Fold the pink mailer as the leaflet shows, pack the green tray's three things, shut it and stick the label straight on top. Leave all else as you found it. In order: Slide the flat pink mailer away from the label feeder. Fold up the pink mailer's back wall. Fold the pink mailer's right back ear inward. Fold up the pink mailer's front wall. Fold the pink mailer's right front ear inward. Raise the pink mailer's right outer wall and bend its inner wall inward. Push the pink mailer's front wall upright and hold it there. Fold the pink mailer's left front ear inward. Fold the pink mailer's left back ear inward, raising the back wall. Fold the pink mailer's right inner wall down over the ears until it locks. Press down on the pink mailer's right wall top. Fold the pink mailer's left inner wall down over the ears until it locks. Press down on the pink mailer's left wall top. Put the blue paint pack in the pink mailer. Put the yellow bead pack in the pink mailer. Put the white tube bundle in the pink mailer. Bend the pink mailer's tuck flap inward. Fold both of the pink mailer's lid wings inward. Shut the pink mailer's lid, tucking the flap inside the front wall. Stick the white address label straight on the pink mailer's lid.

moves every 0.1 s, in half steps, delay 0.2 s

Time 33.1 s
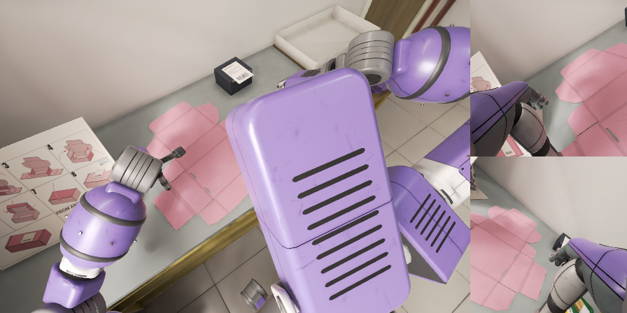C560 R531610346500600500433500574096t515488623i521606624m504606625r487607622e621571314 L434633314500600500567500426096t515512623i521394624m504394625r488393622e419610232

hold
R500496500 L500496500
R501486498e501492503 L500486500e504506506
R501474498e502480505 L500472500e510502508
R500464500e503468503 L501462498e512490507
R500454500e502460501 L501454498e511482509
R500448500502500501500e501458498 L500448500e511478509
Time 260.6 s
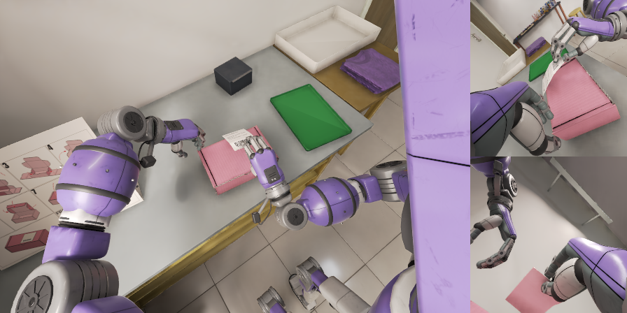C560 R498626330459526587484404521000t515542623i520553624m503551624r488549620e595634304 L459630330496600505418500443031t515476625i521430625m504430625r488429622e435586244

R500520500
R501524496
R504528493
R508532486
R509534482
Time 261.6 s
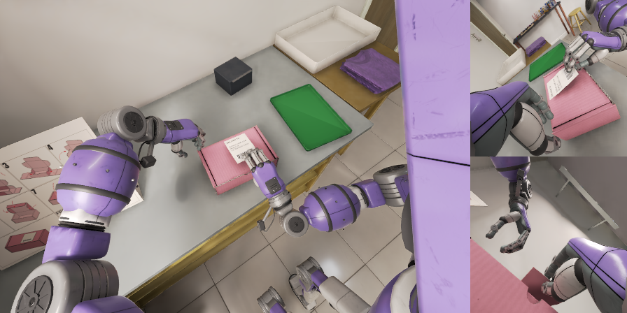C560 R500638327458526587478404517000t515542623i521553624m503551624r488549620e597635301 L459630330496600505418500443031t515476625i521430625m504430625r488429622e435586244

L571504531500508500500
R502500501 L584506536500508500500
L578508535500508500500
L571510531500510500500
L565510527500510500500e529500539
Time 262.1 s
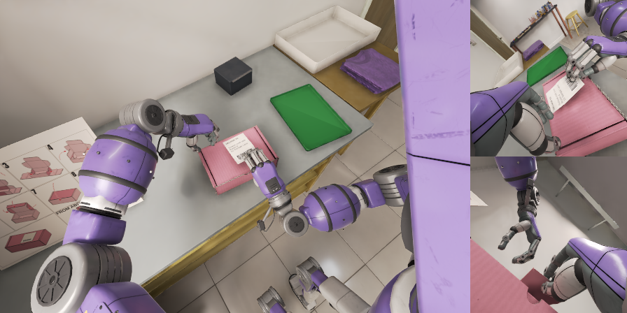C560 R500638327458526587478404518000t515542623i522552624m504551625r488549620e597635301 L471631336496600506416500446031t515476625i521430625m504430625r488429622e439587250

Re498496508 L562510524502508501500e528498536
L558512523502508501500
L542528515
L527542509
L512542503
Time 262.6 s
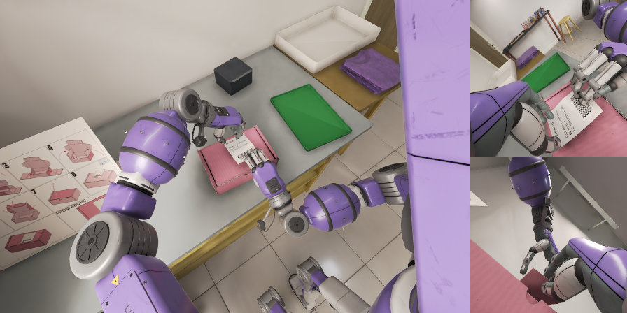C560 R500637327458526587478404518000t515542623i522552624m504551625r488549620e597635302 L488634343496600506412500453031t515476625i521430625m504430625r488429622e447588261

Rm501492495 L504532501
L500518500
L498514499
hold
Rt499510496i499492496m501495497 L499516498
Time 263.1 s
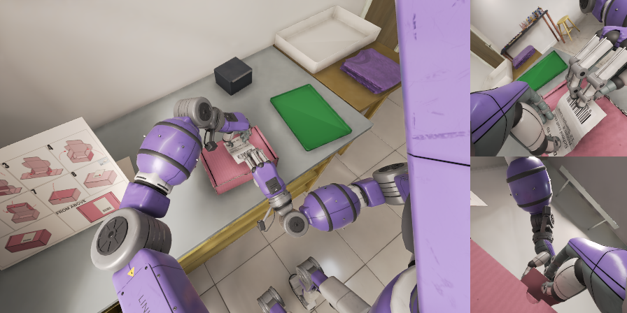C560 R500638327458526587478404518000t515542623i522553624m504551624r488549620e597635302 L492641344497600507411500454030t515476624i521431625m504430625r488429622e450592262

R497494503498500501500t500504499i499497499m500498499 Lt499502500i500498500
R496488507493500502500t500499500i500501500m500501500
R496486507493500502500t500499500i500501500m500501500r500502500
R498488508493500502500t500498500i501502500m500502500r500503500 Li500497501
R498488508493502504500t500498500i500503500m500503500r500504500
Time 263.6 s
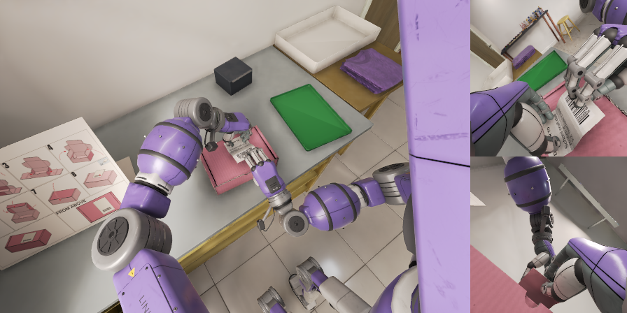C560 R499636328458527586479404520000t515541624i521553624m504552625r488549620e597634303 L492642344497600507411500454030t515475624i521431625m504430625r488429622e450592263

R496490507493502504500t500494500i500506500m500507500r500508501 Lt500503501
R497492505493500504500t500486500i500512501m500512500r500514501 Li501497501
R499494504493500504500t500478500i500517501m500513500r499518501
R499498504493500502500t500478499m500514501 Li501496501
R499498504495500503500t500483499r500509501 Lt500504501
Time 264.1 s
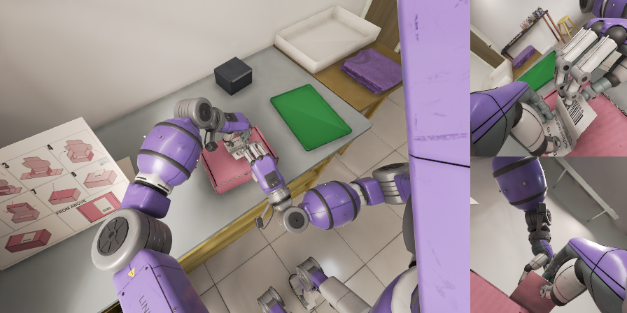C560 R499633329457532585482405526011t515534624i522560624m504559625r488559621e597634303 L492642344497600507411500454030t515475624i521431625m504430625r488429622e450593262

Rt500490499
R499500502498500501500m500502500r500502500
Rt499500500 Li500495502
Rt499503501 Lt500505501
Rt499505501
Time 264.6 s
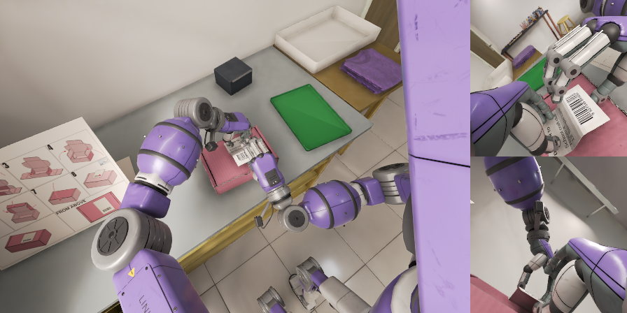C560 R499633329456534583484406530049t516510623i522574625m504573625r488574622e597635303 L492641345497600507411500454030t515475624i521431625m504430625r488429622e450592263

Rt499506501
Rt500506501 Li501494501
R503500497t500505501 Li501493501
R505500489t500505500
R506502485 L497516497
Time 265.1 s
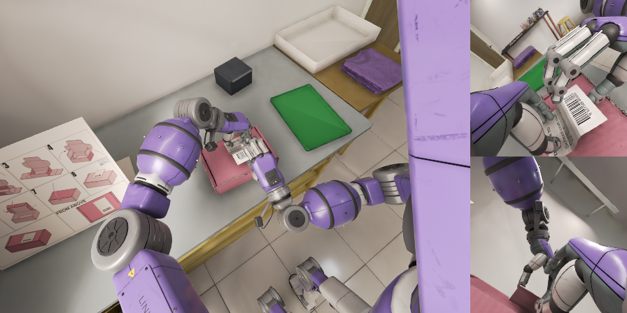C560 R499633329456534583484406530043t515516624i522574625m504574625r487574621e597635303 L492641344497600507411501454030t515476625i521432626m504430625r488429622e450593262

R506502483 Li500493500
R505500487t500502500 Li500492500
Lt499504500
Lt498504500
Rt500503499 Lt497504500i500497501
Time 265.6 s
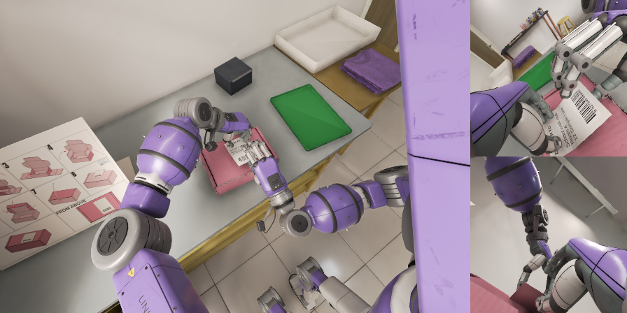C560 R500633326456534583484406530040t515519625i522574625m504574625r487574621e598635301 L492641344497600507411500454032t517476625i521428625m504430625r488429622e450592262

Lt498499500i500499500m500501500
R499498502489500495500 Lt499492499i500503500m500502500
R499496504476500488500 Lt500485497i500507499m500504499
R498498506471500484500t500499500e498498506 Lt500483496i499509499m500504499
R497500505469500484500 Lt500491498
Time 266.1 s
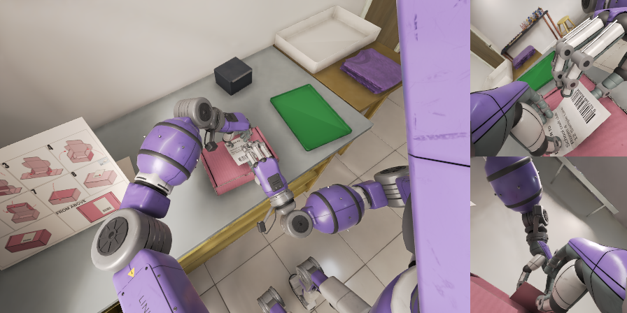C560 R500633326457537582483407533038t515521624i522574625m504574625r487574621e598635301 L492641344497600507411500454032t516476624i521427625m504431625r488429622e450593262

R495500505469500484500 Lt499512503i500498501m500497501
R497500505469500484500 Li501495502m500496501
R497500503480500489500 Li501493502
Lt499511502i501493502
R499502502498500499500 Lt499511501
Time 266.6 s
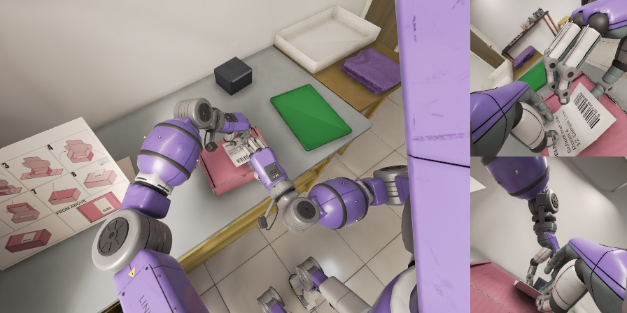C560 R500634327464564568471423557038t515520624i522574625m504574625r487574621e596635302 L492642344497600507411501454019t516467623i521434624m504432625r488429622e450593262

Lt499512501i501492502
Lt499511501i501491502
R500500500 Lt499509501
R501500496504502501500 Li500490501
R505498489505502503500 Lt500505501
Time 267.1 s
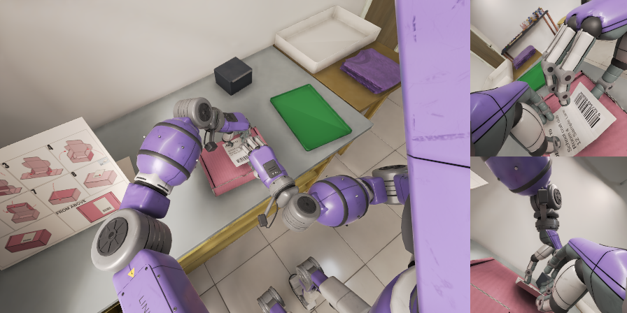C560 R500634327465567566469426559038t515520624i522574625m504574625r487574621e596635302 L492641344497600507411501454030t515477624i521433625m504430625r488429622e450593262

R507500481507504504500 Lt500504501i500490501
R511500472509504504500t500501500i499499500m500498500r500499500 Li500491501
R519504449514504508500i499500500m500499500r500496500e507512473 Lt501503501
R530510425520504509500t501508499i500496499m500498499e512516460 Lt501502501i500494502
R521532433518504509500t500503500i500497500m500497500e511514459
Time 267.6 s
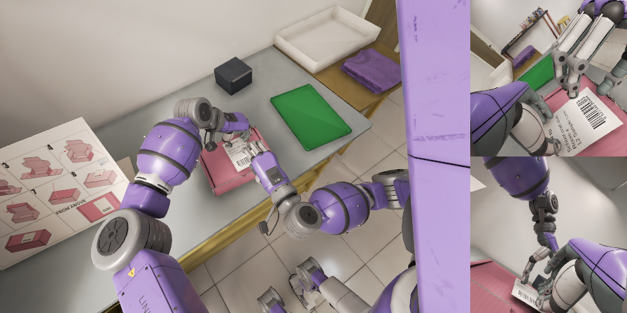C560 R501634323465562570472422556038t515520624i521574625m504573625r487574621e596637299 L492641344497600507411500454034t514479624i521429625m504430625r488429622e450593262

R504556462513502505500t500504500m500498500e504510470 Lt501501500
R495572480509500504500t500498501i500501501m500500501e497510479 Lt501500500i501496501
R493574486507500504500t500502500i500499500m500499500e492510482 Lt501499500
R491558502505500503500t500499500i500499500m500499500
R486538523t500499500 Lt500498500i500497500
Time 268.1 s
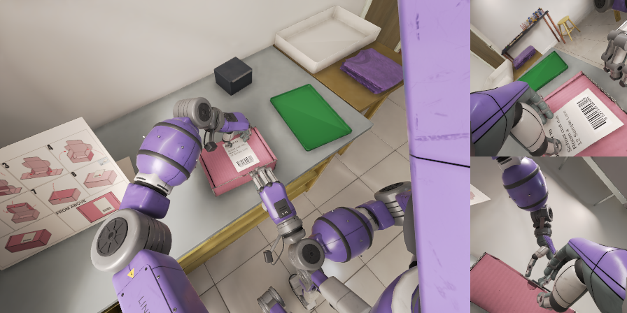C560 R505644309463549579479413545031t515525624i521571625m504571625r487570621e598640290 L492641344497600507411501454035t515480625i521428626m504430625r488429622e450593262

R490518524 L502516486
R495506513 L506516470t500497500
L510514461t502497500i501499500
L511514459i501501500
L513514458t503499500e480502474
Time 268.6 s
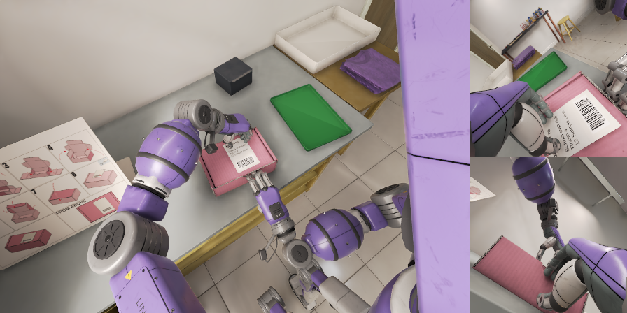C560 R503652312462546580481411542030t515524624i521569625m504570625r487570621e596641290 L493641342497600507411501454034t513478625i520426626m504430625r488429622e449593260

L513514458i501502500
Ri500502501m500501500 L515512458i501502500
L515512456i501502500
L517512457i501502500
Ri500503500 L517512459t502501500
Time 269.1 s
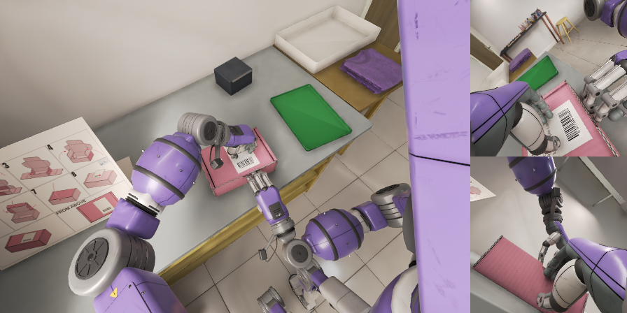C560 R503652312462547580481412542030t515524624i521569625m504569625r487570621e596641290 L496642332497600507411501453031t514475624i521428625m504430625r488429622e444593254

L512512470i501501500
L504510485t503502500
Ri501503501
hold
L499510496t502502500i500499501
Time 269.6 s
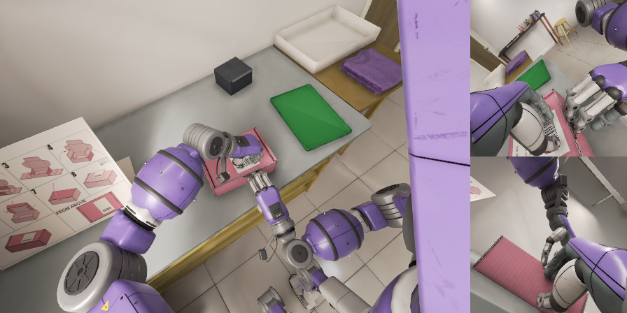C560 R503652312462547580481412542031t515524624i521569625m504570625r487570621e596641290 L500642325497600507411500454030t515475624i522431625m504430625r488429622e441594250

Ri500504501 L499504496
L499496496
R504500493 L499490498t499500500i500498500
R509498482 L498482499t498501500i500497500m500498500r500498500
R523486475i500498499 L483480495t498506500i500492499m500492500r500493500
R538466479t500498500i500499499m500502500r500502500 L463480492t499509500i500490500m500490500r500490500
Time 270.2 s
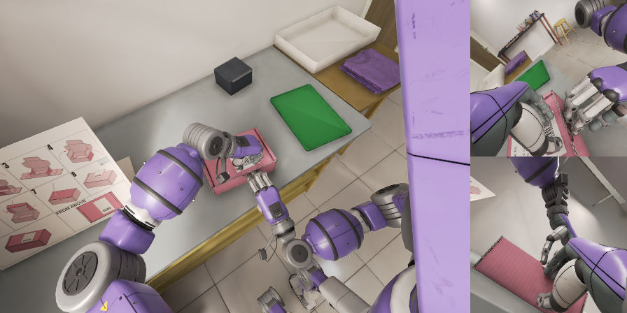C560 R503652311462547580481412542032t515524624i521572626m504570625r487570621e596641290 L500641324497600506411500454032t517478624i522430626m504430625r488429622e441594249

R550456497t500493500i500505499m500507500r500507500e545484516 L447480488
R556454515t500490500i500509500m500510500r500510500e552474530 L438480486
R569454530i500508500e567464536 L430482484
R579456537e579452537 L422482482e475480462
R559468528 L414482480
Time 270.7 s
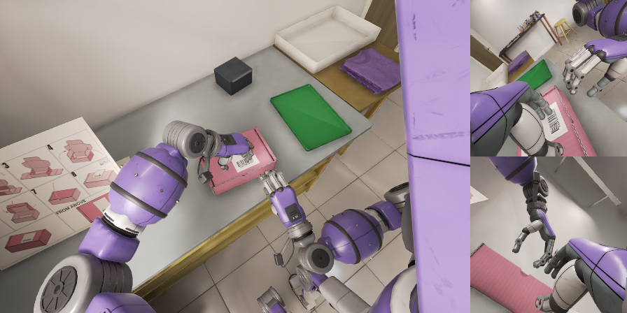C560 R513644309462547580480412543043t515518624i521576625m504576625r487577621e605638292 L489636322497600506411500454051t515486624i521420626m504420625r488419622e436591244

R522488510 L412480479
L405482477
L403482477
L434488485
L473494493
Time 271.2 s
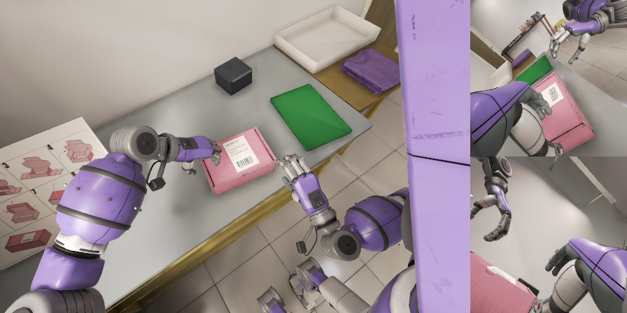C560 R525637314462547580480412543052t515514624i521580625m504580625r487580621e617630297 L466630317497600507411500454052t515486624i521419626m504420625r488419622e431587233

L498500499
hold
hold
hold
hold
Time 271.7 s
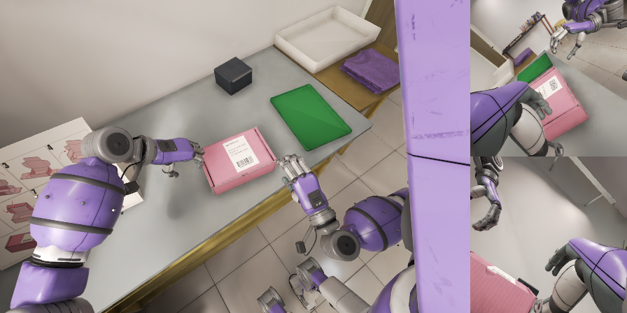C560 R525637314462547580481412542052t515514624i521580625m504580625r487580621e617631297 L458629315497600506411500454052t515486624i521419626m504420625r488419622e430586231

hold
hold
hold
hold
hold
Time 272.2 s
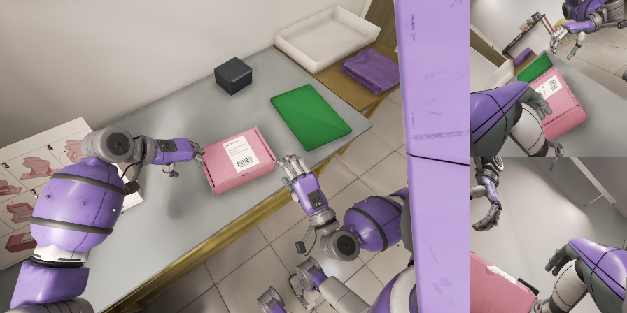C560 R525637314462547580481412542052t515514624i521580625m504580625r487580621e617631297 L458629315496600506411500454052t515486624i521419626m504420625r488419622e430586231

hold
hold
hold
hold
hold
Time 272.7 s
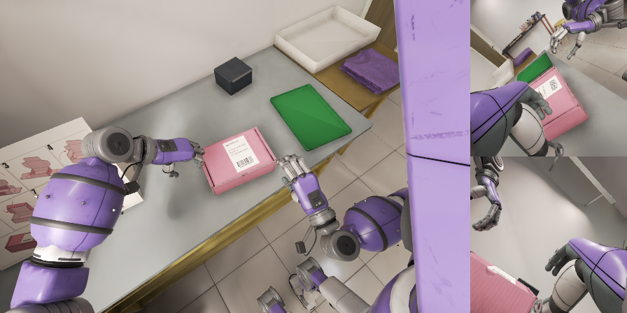C560 R525637314462547580481412542052t515514624i521580625m504580625r487580621e617631297 L458629315496600506411500454052t515486624i521419626m504420625r488419622e430586231

done
